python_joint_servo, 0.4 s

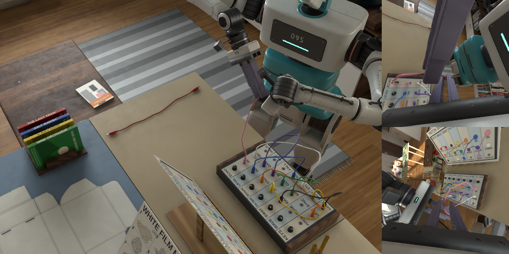R joints 123 45 -100 125 -69 43 -83, 390 13 366, 22 67 -71, -22 -67 -71, 26. L joints 95 30 -82 95 132 -95 -22, 335 42 301, -52 -31 -80, -85 12 51, 11. Torso joints 381. Base. Camera 1320 452 1325, -53 -41 -75, -62 79 0
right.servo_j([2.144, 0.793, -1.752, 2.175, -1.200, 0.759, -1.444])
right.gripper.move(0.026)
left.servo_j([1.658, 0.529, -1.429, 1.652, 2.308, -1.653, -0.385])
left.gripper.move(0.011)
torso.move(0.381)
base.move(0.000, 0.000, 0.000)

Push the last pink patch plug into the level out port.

right.servo_j([2.163, 0.841, -1.708, 2.172, -1.133, 0.821, -1.487])
left.servo_j([1.661, 0.538, -1.428, 1.662, 2.303, -1.647, -0.378])
left.gripper.move(0.000)
